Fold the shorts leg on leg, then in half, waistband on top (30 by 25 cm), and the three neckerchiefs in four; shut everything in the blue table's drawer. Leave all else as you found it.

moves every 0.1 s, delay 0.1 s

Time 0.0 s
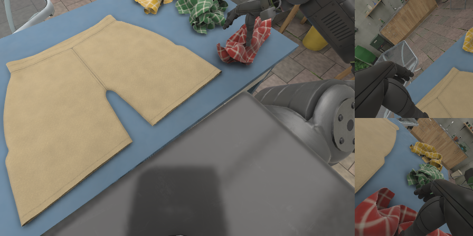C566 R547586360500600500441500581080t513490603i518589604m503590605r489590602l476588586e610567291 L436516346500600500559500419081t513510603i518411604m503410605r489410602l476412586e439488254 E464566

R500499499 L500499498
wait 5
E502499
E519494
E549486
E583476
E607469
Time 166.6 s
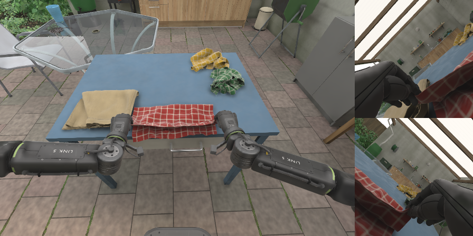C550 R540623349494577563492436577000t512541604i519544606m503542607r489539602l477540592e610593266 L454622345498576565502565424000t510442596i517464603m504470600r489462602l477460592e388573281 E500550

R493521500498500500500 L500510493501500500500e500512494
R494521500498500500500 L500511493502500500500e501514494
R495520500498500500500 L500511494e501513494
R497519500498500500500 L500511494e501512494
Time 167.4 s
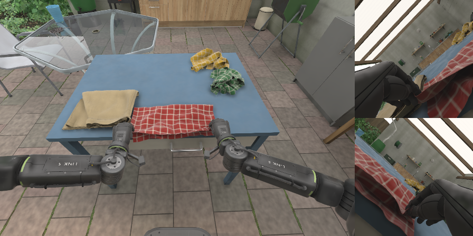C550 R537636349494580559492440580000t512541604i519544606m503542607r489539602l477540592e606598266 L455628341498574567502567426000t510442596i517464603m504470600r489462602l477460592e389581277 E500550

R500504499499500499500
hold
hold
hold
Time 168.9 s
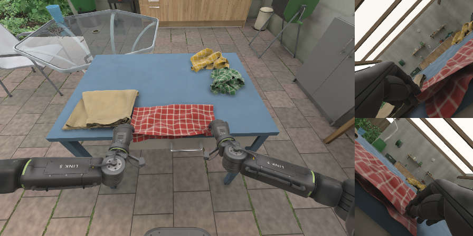C550 R537636348494581559492441580000t512542604i519544606m503542607r489539602l477540592e606599266 L455630341498574567502567426000t510442595i517464603m504470600r489462602l477460592e389583275 E500550

R501501490 L500504495502500500500e499508493
R501501490 L500503495e500508493
R501501491 L500504495502500500500e500508493
R501501492 L500503495e500508493
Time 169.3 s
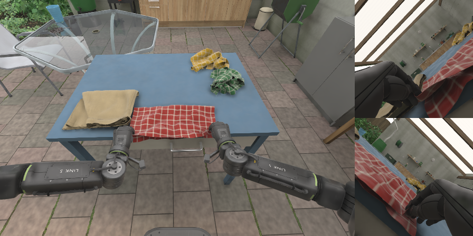C550 R537636346494581559492441580000t512542604i519544606m503542607r489539602l477540592e607598265 L455631340498573569502569427000t510442595i517464603m504470600r489462602l477460592e389586273 E500550

R500501494
R500501496
hold
hold
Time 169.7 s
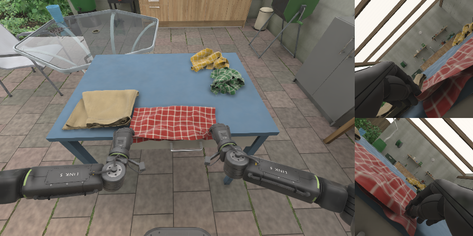C550 R537636344494581559492441580000t512542604i519544606m503542607r489539602l477540592e607598264 L455631339498572569502570428000t510442595i517464603m504470600r489462602l477460592e389587272 E500550

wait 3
R502497498502500501500e502497500 L501502498502500500500
R503493497505500501500 L501504497503500500500e501507495
R505491494509500501500 L500506495504500500500e502510492
R506492492511500501500 L500507494505500500500e502512490
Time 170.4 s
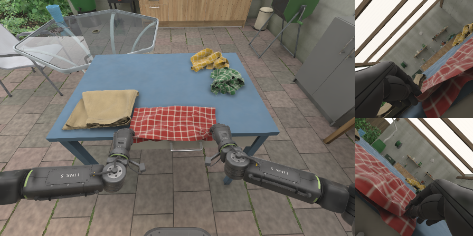C550 R538635344494579561492439578000t512542604i519544606m503542607r489539602l477540592e608598263 L455632338498571571502571429000t510442595i517464603m504470600r489462602l477460592e389589270 E500550

R507495489513500501500 L500507493505500500500e503512491
R507499487513501501500 L501508493505500500500e503512491
R507503486512501501500 L500507494505500500500e503511492
R506505487510500501500 L500506495505500500500e503510492
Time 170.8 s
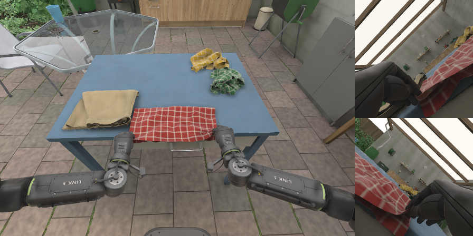C550 R540634341493570571493428569000t512541604i519544606m503542607r489539602l477540592e609599259 L455635337498567575502575433000t510442595i517464603m504470600r489462602l477460592e390593267 E500550

R504505490 L500504496e502507494
hold
hold
hold
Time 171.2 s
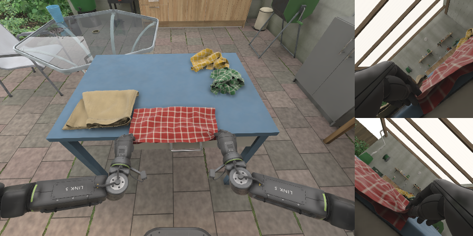C550 R541635338493565576493424564000t511541604i519544606m503542607r489539602l477540592e609600257 L455637336498564577502577436000t510442595i517464603m504470600r489462602l477460592e390595266 E500550

hold
R500499499501500500500t507534477i497477488m502487492r500502500l499502500 L500499499t507486489i498514492m500500499r500498500l499498500
R500500498t504513492i499493496m501502497r500507500l498509501 L500499498t504506502i500499499m499491502r500493500l498493501e499503496
R501500497502500501500t501484501i499512500m500516499r500521501l499522501 Lt502530509i500481503m499477506r499481501l498480501e499505493
R501501496t501474501i500518500m500518500r500520500l501522500 L499500497501500500500t502535508i500477502m499473506r500480500l500479500
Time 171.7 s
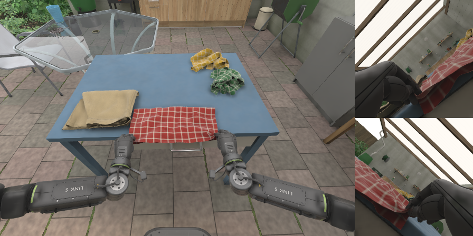C550 R541635338492564577493423563000t511541602i519547606m503548606r489547603l475550593e609600256 L455636336498564577502577436000t511444595i518461603m504467599r489454603l475452593e390595265 E500550

R501500496502500501500t501469501i499520499m500515499r501513499 L499500497t502540509i501478502m499473506l501486499e500505492
R500501497502500500500t500482500i499512499m501510499r500508499l501507499 L499500497t503548510i501479504m499470508r501492499l501493499e500505492
R500501497502500500500t500494500i499504499m501505499r500505500l501503499 L499500497501500501500t502543510m499475509l501497499e500505492
R501501497502500500500i500499500m500502500 L499500497t501534509m499481508e500505492
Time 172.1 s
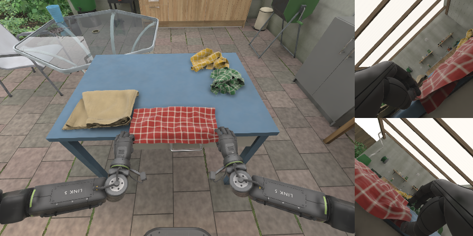C550 R541635337492562578494422562038t512513604i518565605m503564605r489563602l477565592e609600256 L454636335498563577502577437000t512452595i517462598m504462595r490438602l477437592e390597262 E500550

R501500496502500500500t500502500 L499500497502500500500t501531509m499483508e500504493
R501501496 L499501497e501504493
R500501496502500500500t500501500 L500500497m499483509e501504493
R500501497 L500500497501500500500m499477510e501505492
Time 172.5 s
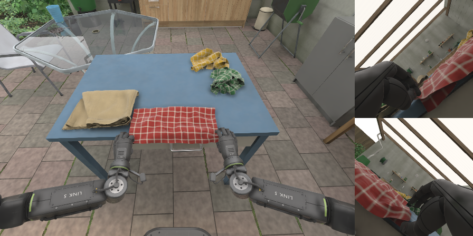C550 R542636336492560579494420560036t513515604i518563605m503564605r489564602l477566591e609600255 L454637334498562578502578438000t512452595i517462598m504462594r490438602l477436592e390599260 E500550

R500500497502500500500 L500500497e500505492
R501500497 L500500497e500505493
L499500498501500500500e500503495
R500500498501500500500
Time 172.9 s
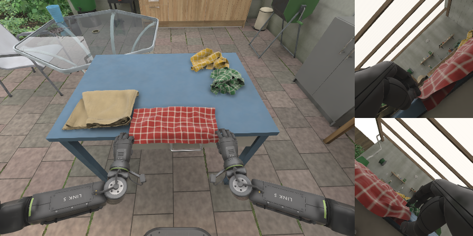C550 R542636335492559580494419559036t513515604i518563605m503564605r489564602l477566591e609600254 L454637334498562579502579438000t512452595i517462598m504461595r490438602l477436592e390600257 E500550

hold
L500499499
hold
hold
hold
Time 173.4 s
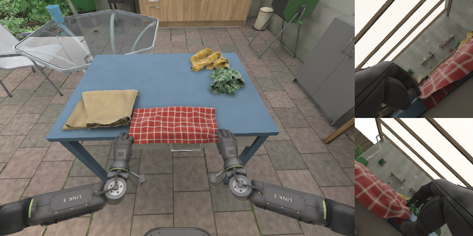C550 R542636335492559581494419558036t513515604i518563605m503564605r489564602l477566591e609601254 L454637334498561579502579439000t512452595i517462598m504461595r490438602l477436592e390600257 E500550

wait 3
L500500498
R501499495501500500500 L499499494499500500500
R502499491502500501500 L497499489e496499491
R502500486 L497498485498500500500e494498487
R502500484503500501500 L496497483497500500500e494498485
R502500484503500500500 L498495483497500500500e494498486
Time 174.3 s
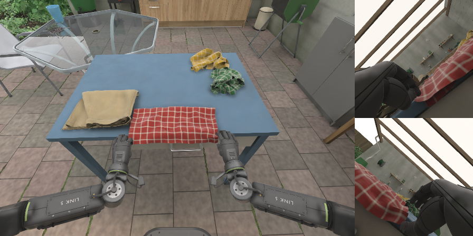C550 R542636332492557581494418557036t513515604i518563605m503564605r489564602l477566591e610600252 L453637330498563578502578437000t512452595i517462598m504461595r490438602l477436592e389600254 E500550

R502500485504500500500 L498494485496500500500e494497487
R501500488504500500500 L499492489495501500500t500531509i502476508m499477511e493495490
R500500490504500500500 L500490494494503500500t499531508m498477511e492492493
R500501493504499500500 L503482500491506501500i503476509
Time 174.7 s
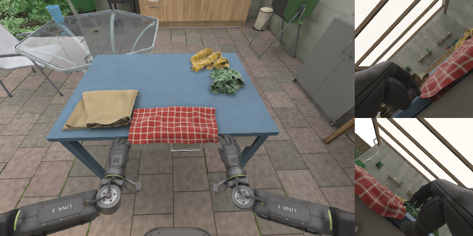C550 R543636328492554584494416553036t513515604i518563605m503564605r489564602l477566591e611601251 L453635326498567575502575433000t512452595i517462598m504461595r490438602l477436592e387598250 E500550

R499501494503499501500 L506473505489509501500t498531508
R498502495503499501500 L512463511487511501500t498531507i504476509m497477511
R497502496503499501500 L517457514486512501500i504475509
R497502497504498500500 L522457517485513501500t497531507i504477509m497476512
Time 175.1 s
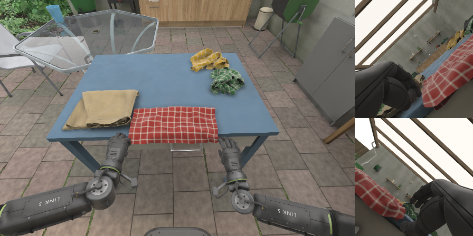C550 R542636326490551586495414550036t513515604i518563605m503564605r489564602l477566591e610601250 L455626328504576565494565425000t512454595i518464600m504462594r490438602l477436592e383591254 E500550

R498502497504498500500 L525461518485514502500t496528506i504478506m496476511
R498502498503498500500 L526473519486513502500t498513502i501492501m498491503
R499501498503498500500 L527484519487511503500t501504501i499496500m499497501
R499501499 L528493519489510503500i498499499e517498536
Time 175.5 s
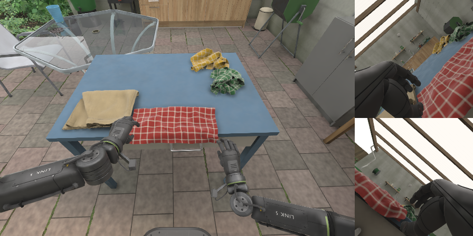C550 R541637326489547587494412547036t513515604i518563605m503564605r489564602l477566591e609602250 L463615334511586551481552417033t509483602i522438608m500438606r490437602l477436592e384587264 E500550

R499501499502499501500 L530497520491509504500t502500501i498500499
R499501499502499501500 L532499520492509504500i498500499
R499501499502499501500 L534499521492508504500t501499501i499500499
R499501499502499500500 L536499522491508504500i499500499
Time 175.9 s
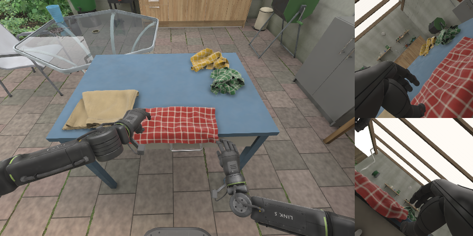C550 R541638325487545588494411545036t513515604i518563605m503564605r489564602l477566591e609603250 L473614340511591540470541414033t511484603i519438607m500438606r490437602l477436592e392588276 E500550

R499501499502499500500 L537499523492508504500
R500501499502498500500 L539499523492508504500t501500501
L540500523492508504500
R500500499502498500500 L541500523492508503500e538493535
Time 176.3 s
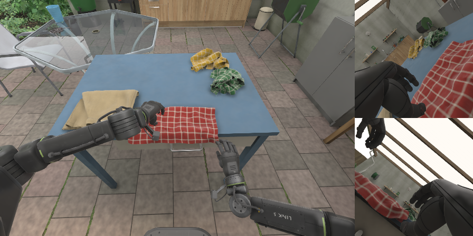C550 R541638325486543589493410542036t513515604i518563605m503564605r489564602l477566591e609603250 L486615348510595529460531414033t512483604i518438606m500438606r490437602l477436592e403588288 E500550

R499500499 L542501524492508503500
R499501499502499501500 L542501524493508503500i499500499
R499500499502499501500 L542501524493507504500
R499500499 L542501523493507504500
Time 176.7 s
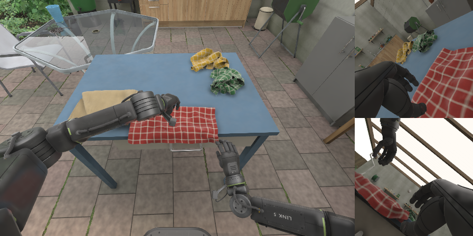C550 R540638325484541590493409541036t513515604i518563605m503564605r489564602l477566591e608603250 L500615355508598519451521415033t512483604i518438606m500438606r490437602l477436592e417585298 E500550

R499500500502499500500 L542502523494507503500
L542503522494507503500
R500500499502499500500 L541504522494506503500e549483518
R500500499 L539503521495505503500e548481515
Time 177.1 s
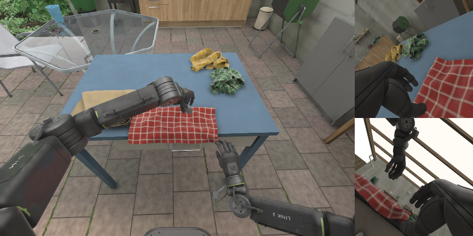C550 R540638325483540590493408539036t513515604i518563605m503564605r489564602l477566591e608603250 L514616363505599511444511418033t512483604i517438605m500438606r490437602l477436592e433581305 E500550

R500500499501499500500 L537503521495505502500
R499500499501499500500 L534503520496505502500
L532504518496505502500
R499500499501499500500 L530504516496504502500e550485501
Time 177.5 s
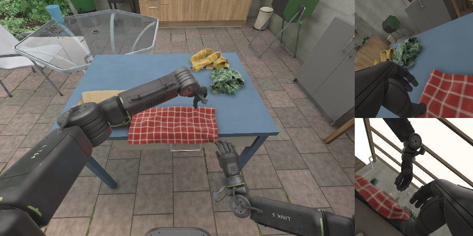C550 R540639325482538591492408538036t513515604i518563605m503564605r489564602l477566591e608604250 L526618370502600504438504421033t512483604i517438605m500438606r490437602l477436592e450576308 E500550

L526504513497503501500e545483500
L517502509
hold
R499499499
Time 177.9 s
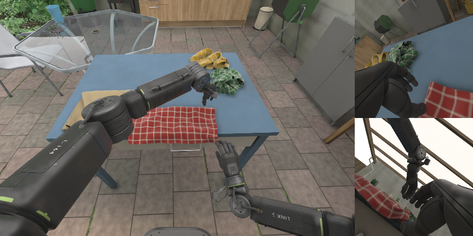C550 R540639325481538591492407537036t513515604i518563605m503564605r489564602l477566591e607604250 L534619374500600500435500424033t512483604i517438605m500438606r490437602l477436592e461572308 E500550

L498499499500500500500
hold
L499499499
hold
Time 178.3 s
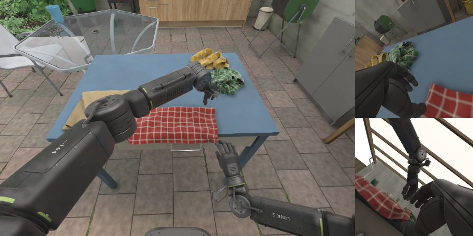C550 R540639325481538591492407537036t513515604i518563605m503564605r489564602l477566591e608604250 L535619374500600500435500424033t512483604i517438605m500438606r490437602l477436592e462572308 E500550

hold
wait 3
R498499499 L498499498
hold
hold
